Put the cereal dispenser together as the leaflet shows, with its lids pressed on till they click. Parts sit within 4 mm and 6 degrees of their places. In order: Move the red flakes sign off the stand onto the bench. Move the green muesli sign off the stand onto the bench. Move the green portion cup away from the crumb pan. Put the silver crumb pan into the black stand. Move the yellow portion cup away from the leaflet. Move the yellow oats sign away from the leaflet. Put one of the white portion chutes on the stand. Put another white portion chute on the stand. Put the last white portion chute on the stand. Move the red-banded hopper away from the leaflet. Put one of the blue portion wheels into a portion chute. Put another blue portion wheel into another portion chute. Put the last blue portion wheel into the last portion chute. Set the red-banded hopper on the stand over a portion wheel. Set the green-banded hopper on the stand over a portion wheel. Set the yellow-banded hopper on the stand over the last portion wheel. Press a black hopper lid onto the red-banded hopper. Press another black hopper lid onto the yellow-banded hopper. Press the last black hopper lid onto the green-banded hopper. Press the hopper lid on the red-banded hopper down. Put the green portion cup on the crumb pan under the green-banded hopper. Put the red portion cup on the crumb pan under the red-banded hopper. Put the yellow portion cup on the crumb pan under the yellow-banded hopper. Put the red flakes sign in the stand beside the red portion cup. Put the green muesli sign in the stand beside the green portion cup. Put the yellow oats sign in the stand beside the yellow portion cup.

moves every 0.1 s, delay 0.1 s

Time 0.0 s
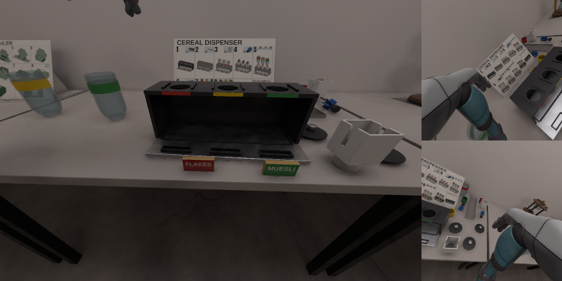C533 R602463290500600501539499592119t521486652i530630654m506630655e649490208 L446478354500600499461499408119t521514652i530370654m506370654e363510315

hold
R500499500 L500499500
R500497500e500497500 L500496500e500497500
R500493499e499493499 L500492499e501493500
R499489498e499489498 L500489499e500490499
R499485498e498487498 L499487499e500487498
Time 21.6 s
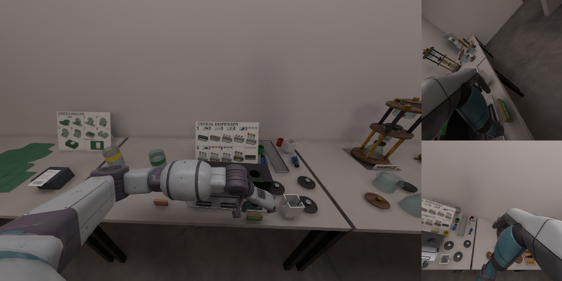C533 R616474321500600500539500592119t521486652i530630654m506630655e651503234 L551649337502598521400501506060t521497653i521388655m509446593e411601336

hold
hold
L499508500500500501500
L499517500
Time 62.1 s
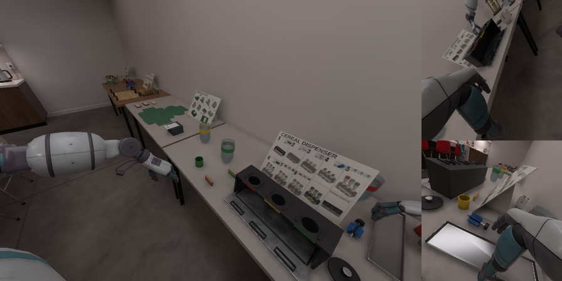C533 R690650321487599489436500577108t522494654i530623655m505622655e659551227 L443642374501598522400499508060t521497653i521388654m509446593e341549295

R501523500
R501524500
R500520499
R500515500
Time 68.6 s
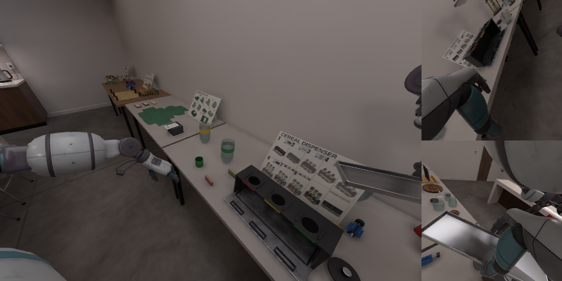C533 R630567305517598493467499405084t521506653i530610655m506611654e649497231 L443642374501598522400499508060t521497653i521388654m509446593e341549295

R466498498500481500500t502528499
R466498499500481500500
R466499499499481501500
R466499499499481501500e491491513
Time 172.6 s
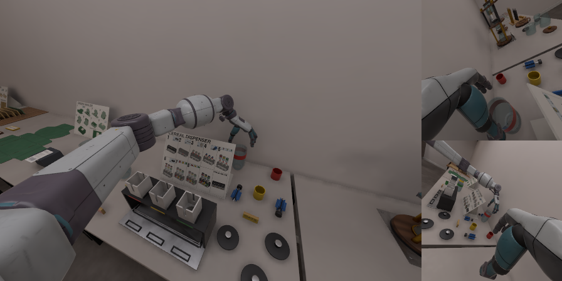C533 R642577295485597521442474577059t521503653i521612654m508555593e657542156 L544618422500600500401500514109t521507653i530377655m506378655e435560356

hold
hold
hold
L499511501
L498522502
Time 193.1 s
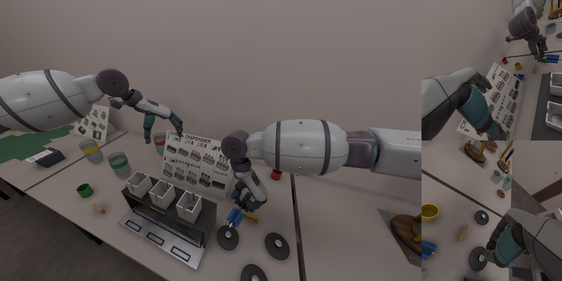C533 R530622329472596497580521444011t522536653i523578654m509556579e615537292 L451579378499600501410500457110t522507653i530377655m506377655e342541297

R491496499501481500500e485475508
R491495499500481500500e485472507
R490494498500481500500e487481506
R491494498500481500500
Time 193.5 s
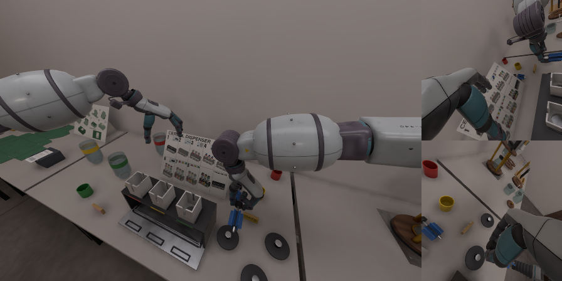C533 R526620328475596490593521470011t522536653i523578654m509556579e610529296 L451579378499600501410500457110t522507653i530377655m506377655e342541297

R491495498500480500500
R491495499500480500500
R491495499500481500500
R490495498500481500500
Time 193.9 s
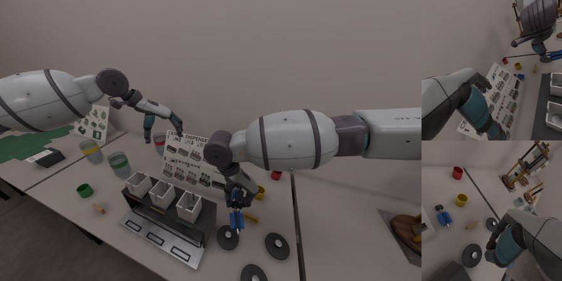C533 R523618327479596482598521498011t522536653i523578654m509556579e606525297 L451578378499600501410500457110t522507653i530377655m506377655e342541297

R490495498500480501500
R490496498500480501500
R491495498500481500500
R490495498500481500500e493490502
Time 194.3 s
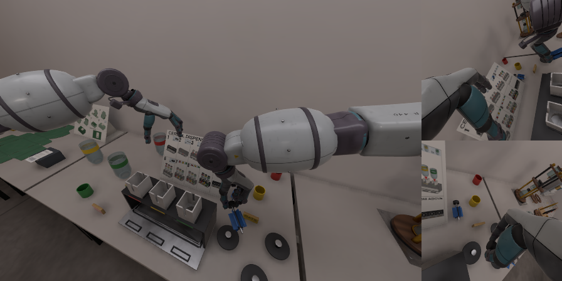C533 R519616326484596477594522526011t522536653i523578654m509556579e604523298 L451578378499600501410500457110t522507653i530377655m506377655e342541297

R490495499500481501500
R489495498500480501500
R490495497501480500500
R490495497501481500500
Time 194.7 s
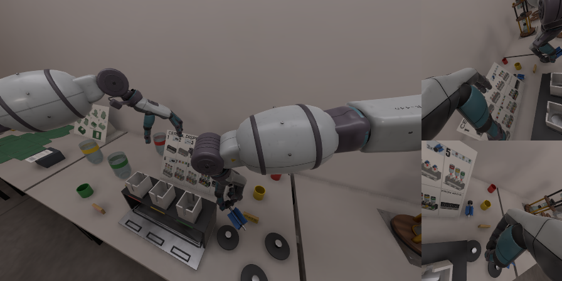C533 R515614325492596473583522552011t522536653i523578654m509556579e602520299 L451578378499600501410500457110t522507653i530377655m506377655e342541297

R490495497500481501500
R490495498500481501500e502502499
R490495498500481500500e502504500
R490495498500481500500
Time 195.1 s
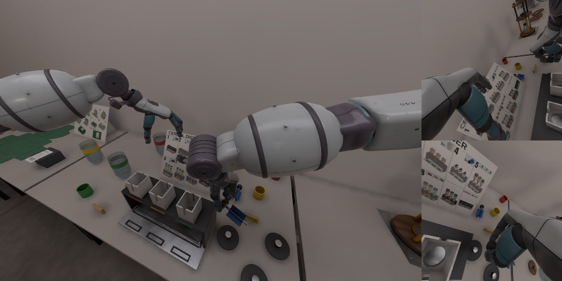C533 R511612324500596472565521573011t522536653i523578654m509556579e601518299 L451579378499600501410500457110t522507653i530377655m506377655e342541297

R489495497500480501500
R489494497500480501500
R489495497500481500500
R489494497500481500500
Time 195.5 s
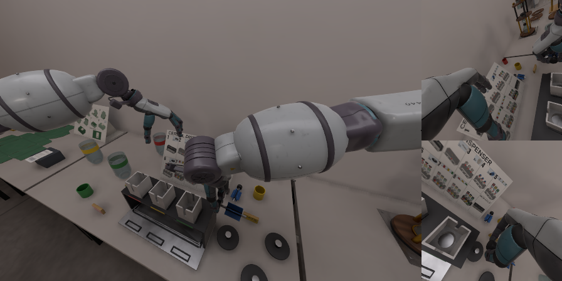C533 R507610323508596473541521589011t522536653i523578654m509556579e601517299 L451578378499600501410500457110t522507653i530377655m506377655e342541297

R489495497500480501500
R489495497500480501500
R489494496500481501500
R489494496500481500500
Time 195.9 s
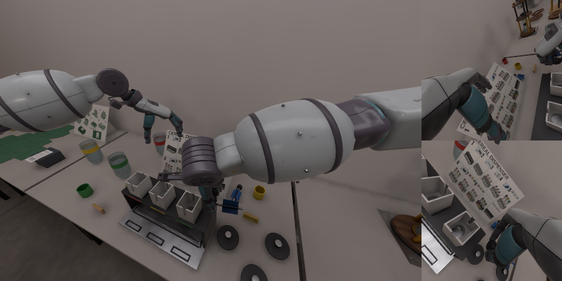C533 R502608322515596477514521597011t522536653i523578654m509556579e601516298 L451578378499600501410500457110t522507653i530377655m506377655e342541297

R488494497500481500500
R488494497500481501500
R488494496500480501500e503495497
R489495496500482501500
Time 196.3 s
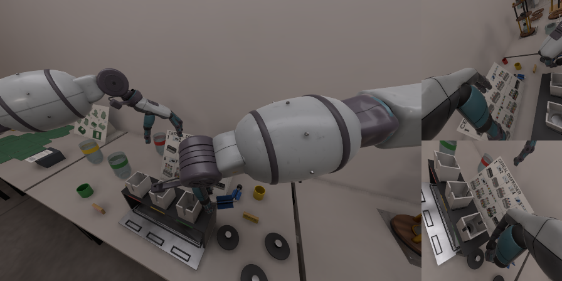C533 R497605320521596482486521597011t522536653i523578654m509556579e601514298 L451578378499600501410500457110t522507653i530377655m506377655e342541297

R493497497499489500500
R498499499499496500500
hold
hold
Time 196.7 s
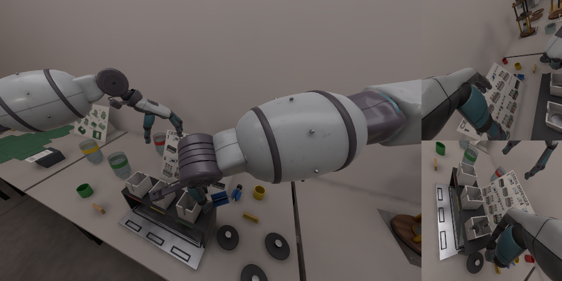C533 R494604319524596486469522593011t522536653i523578654m509556579e601513297 L451578378499600501410500457110t522507653i530377655m506377655e342541297

R495498498500492501500
R489495496500484501500
R487493495500481500500
R486493496500480500500
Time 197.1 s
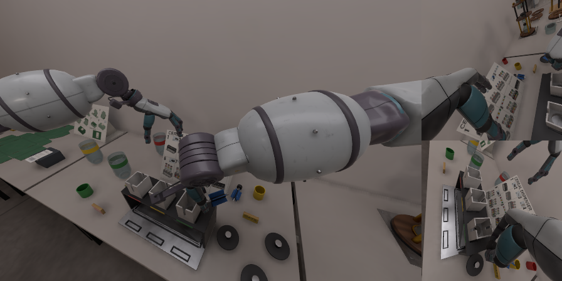C533 R492602318525596489455522587011t522536653i523578654m509556579e602513297 L451578378499600501410500457110t522507653i530377655m506377655e342541297

R486494496500480500500
R486494495500480501500
R485493495500481501500
R484493495500481500500
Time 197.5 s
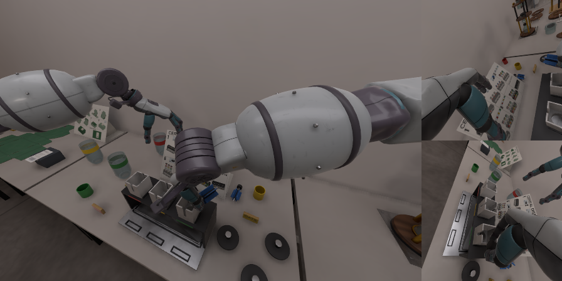C533 R487600317528596497435522573011t522536653i523578654m509556579e601512297 L451578378499600501410500457110t522507653i530377655m506377655e342541297

R483493495499481500500e492497503
R482494494499481501500e492499503
R479497494500483501500e489502506
R479501494500487501500e487504508
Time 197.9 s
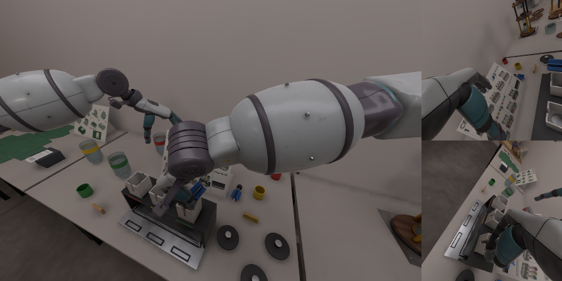C533 R478597315528596505415522549011t522536653i523578654m509556579e597512299 L451578378499600501410500457110t522507653i530377655m506377655e342541297

R486509496500493500500
R495515498
R500512499
R501504500
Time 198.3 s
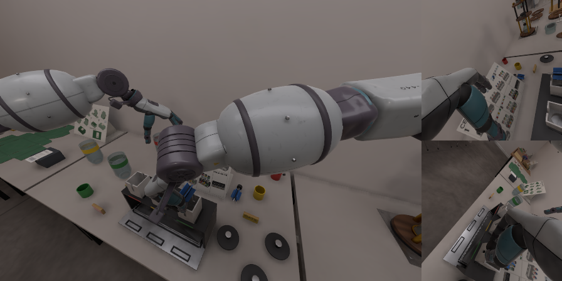C533 R473600313527596508411522541011t522536653i523578654m509556579e594514302 L451578378499600501410500457110t522507653i530377655m506377655e342541297

hold
hold
hold
hold
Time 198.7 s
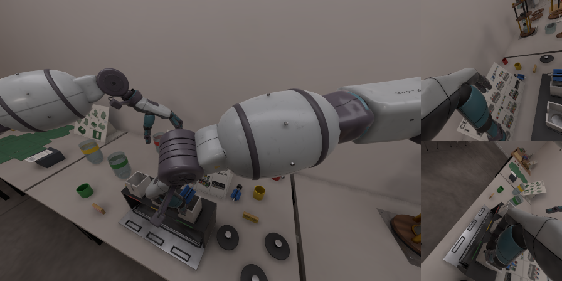C533 R473601313527596508411522541011t522536653i523578654m509556579e594515302 L451578378499600501410500457110t522507653i530377655m506377655e342541297

hold
R500500500500499500500
hold
hold
R502506500500499500500
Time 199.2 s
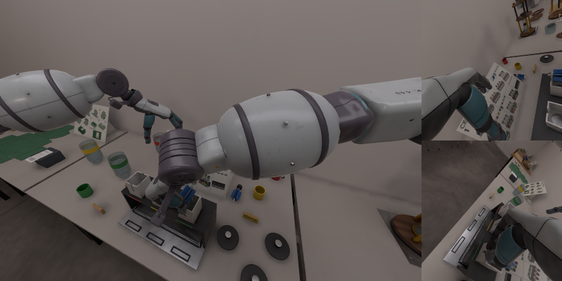C533 R473602313527596508411522540011t522536653i523578654m509556579e594515302 L451578378499600501410500457110t522507653i530377655m506377655e342541297

R503511499499498500500
R503514498499498500500
R503513499500498500500
R502510499
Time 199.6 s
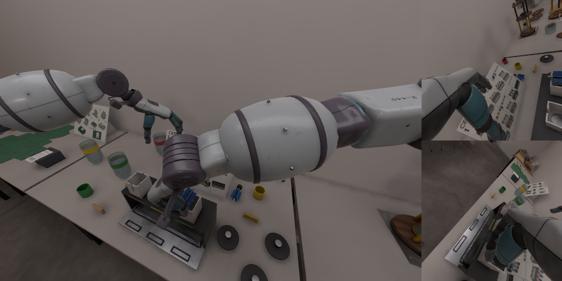C533 R474606313527596508410522538011t522536653i523578654m509556579e595519302 L451578378499600501410500457110t522507653i530377655m506377655e342541297

R501506500
R499505500
R499506500
R500511500
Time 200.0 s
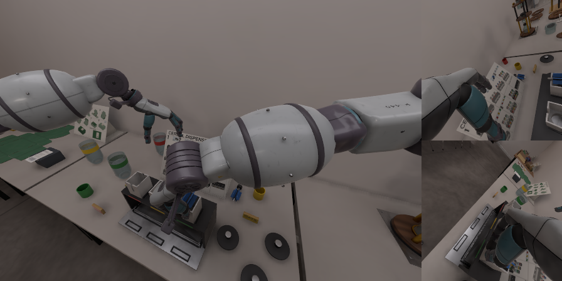C533 R475609313527596508410522537011t522536653i523578654m509556579e595521303 L451578378499600501410500457110t522507653i530377655m506377655e342541297

R501517500
R500521500
R500519500
R500514500
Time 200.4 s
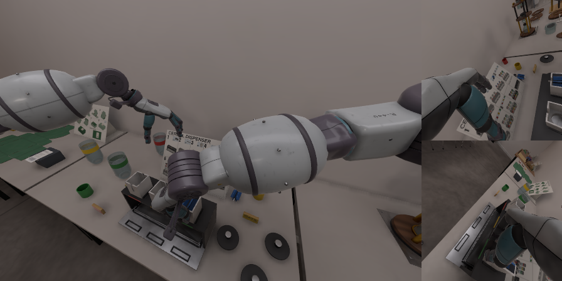C533 R475616313527596508410522537011t522536653i523578654m509556579e594526304 L451578378499600501410500457110t522507653i530377655m506377655e342541297

R500509500
R500505499
R500504500
hold
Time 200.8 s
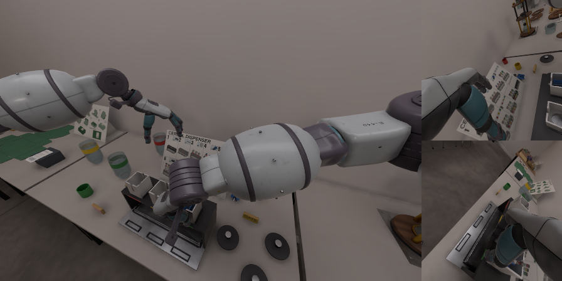C533 R475620313527596508410522537011t522536653i523578654m509556579e594528304 L451578378499600501410500457110t522507653i530377655m506377655e342541297

hold
hold
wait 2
Rt502512497i502489497
Rt499500500i500499500
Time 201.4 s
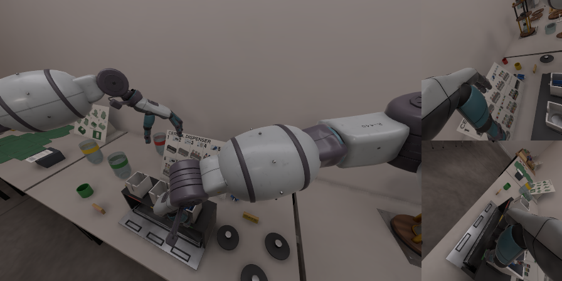C533 R475620313527596508410522537011t522536653i523578654m509556579e594529304 L451578378499600501410500457110t522507653i530377655m506377655e342541297

Rt500499500i500501500
hold
Rt501500500i500501500
Rt500499500
Rt500495500i499505500m500500501
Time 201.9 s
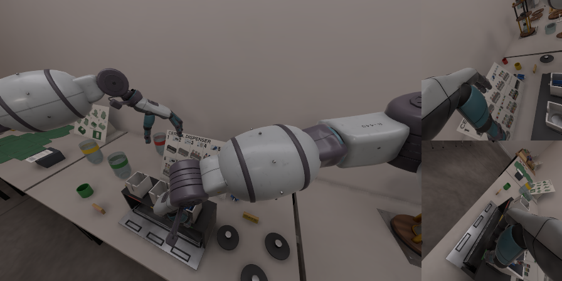C533 R475620313527596508410522537014t522533653i523581655m509556579e594529304 L451578378499600501410500457110t522507653i530377655m506377655e342541297

Rt500492500i499509500m500499506
Rt500494500m500498509
Rt500498500i500504500m500498509
Rm500500507
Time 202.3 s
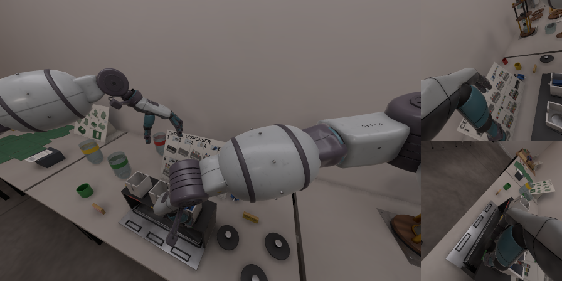C533 R475620313527596508410522537024t522527653i522589655m509554586e594529304 L451578378499600501410500457110t522507653i530377655m506377655e342541297

Rm500501505
hold
Rm500500502
hold
hold
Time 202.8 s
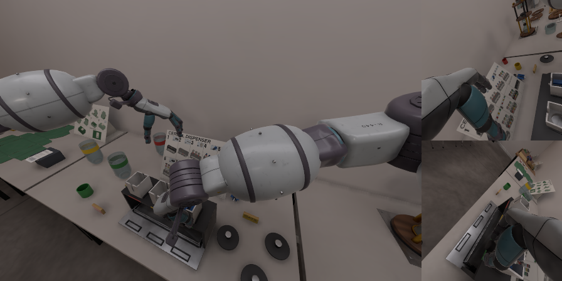C533 R475620313527596508410522537024t522527653i523589655m509554592e594529304 L451578378499600501410500457110t522507653i530377655m506377655e342541297

R499490499
R498478497e499481498
R497464494
R496457490
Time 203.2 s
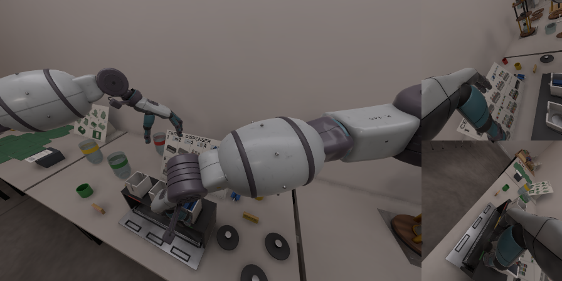C533 R474614312526596508410522537024t522527653i523589655m509554593e594525304 L451578378499600501410500457110t522507653i530377655m506377655e342541296

R496451491
R497451493
R498456496
R499463498e501477492
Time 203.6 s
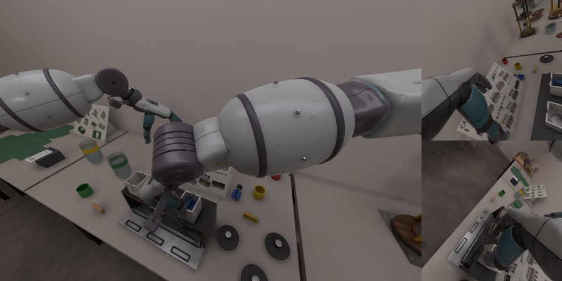C533 R473593309526596509410521537024t522527653i523589655m509554593e595512301 L451578378499600501410500457110t522507653i530377655m506377655e342541297

R500472500e501482494
R500480501e501488496
R500490501e500493497
hold
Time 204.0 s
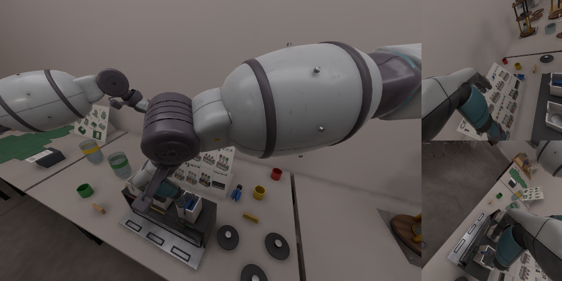C533 R473583309527596508410522537024t522527653i523589655m509554593e595505298 L451579378499600501410500457110t522507653i530377655m506377655e342541297

hold
hold
hold
B500504505
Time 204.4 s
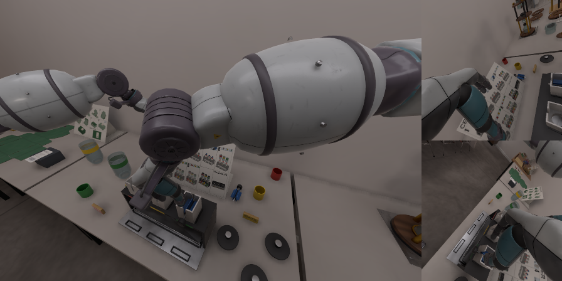C533 R473583309527596508410522537024t522527653i523589655m509554593e595504298 L451578378499600501410500457110t522507653i530377655m506377655e342541297

B501510513
B501518522
B501524530
B501530536
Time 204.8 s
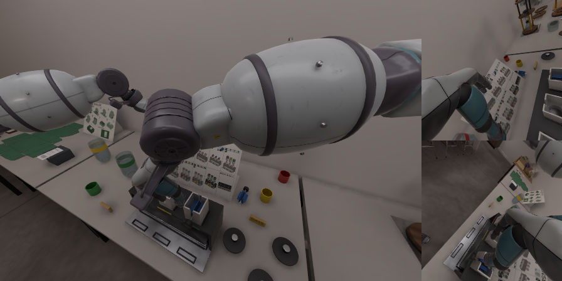C533 R472583309526596508410521537024t522527653i523589655m509554593e594504298 L451578378498600502410499457110t522507653i530377655m506377655e341541297

B502533540
B502534542
B501533542
B501531539
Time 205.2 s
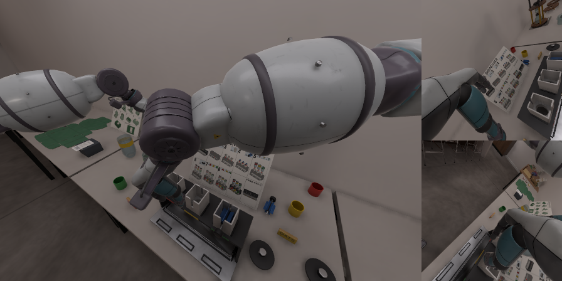C533 R473583309527596508410522537024t522527653i523589655m509554593e595504297 L451579378499600501410500456110t522507653i530377655m506377655e342541296

B501527534
B501522528
B501516520
B501508510
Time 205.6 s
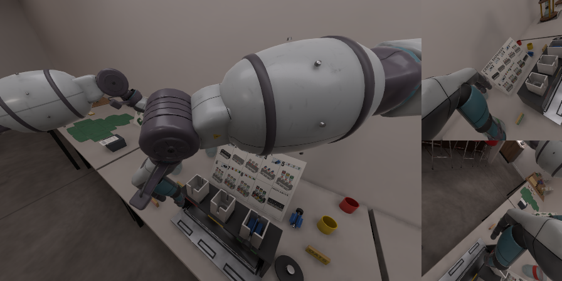C533 R473583309527596508410522537024t522527653i523589655m509554593e597504296 L451579378499600501410500456110t522507653i530377655m506377655e344541297

hold
hold
R498489498499505502500t500497500i499502500 B500500500
R490478498498511504500t500496500i499504500
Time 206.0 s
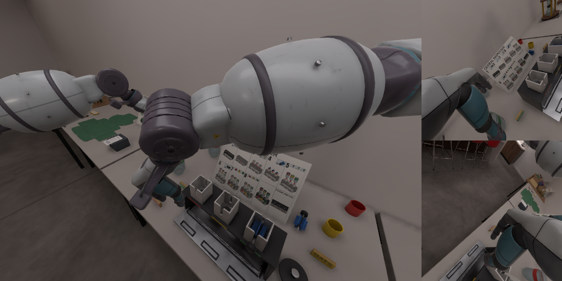C533 R472583309527596508410522538024t522527653i523589655m509554593e594504298 L451578378499600501410500457110t522507653i530377655m506377655e341541297

R484472499498515505500i499503500
R484471499498517506500
R487470498497518506500
R490471498497519506500e492479494
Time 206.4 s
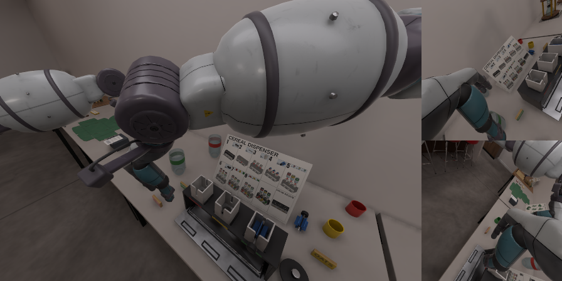C533 R466569307518598498421516559029t522524653i522592655m509554593e593497296 L451578378499600501410500457110t522507653i530377655m506377655e342541297

R490473499497519505500e491476493
R489474499497518505500e490478493
R490474500497518504500e492480493
R493474502498519504500e493482493
